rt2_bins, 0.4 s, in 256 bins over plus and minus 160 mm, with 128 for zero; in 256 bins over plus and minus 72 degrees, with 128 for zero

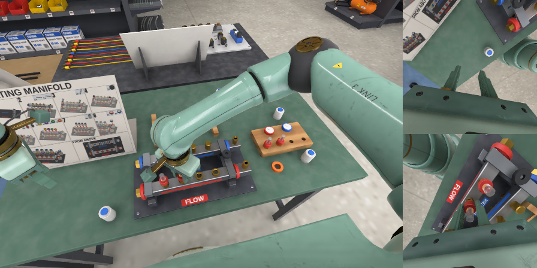R 349 -11 114, 0 0 -100, 70 71 0, 26. L 372 304 221, 0 0 -100, -82 -58 0, 41. Base. Camera 105 -17 631, 59 -14 -79, -23 -97 0

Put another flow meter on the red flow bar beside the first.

0 128 128 128 128 128 128 163 128 128 128 128 128 128 159 128 128 128
